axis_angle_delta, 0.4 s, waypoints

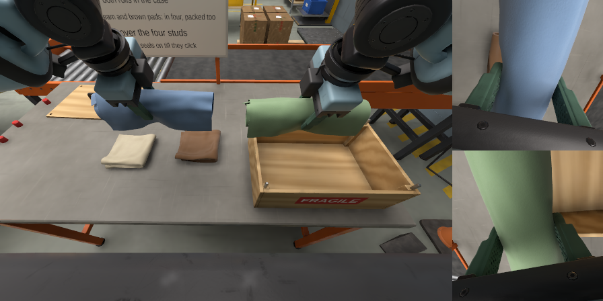R 487 -179 240, 33 -1 -94, -94 1 -33, 57. L 513 183 245, 35 0 -94, 94 -1 35, 56. Base. Head 0 53. Camera 196 1 481, 60 0 -80, 0 -100 0

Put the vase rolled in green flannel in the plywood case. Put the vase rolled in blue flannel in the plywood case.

right position: 0.0 0.0 0.1; gripper: 5.1
left position: 0.0 0.0 0.1; gripper: 5.1
base: 0.1 -1.6 0.0
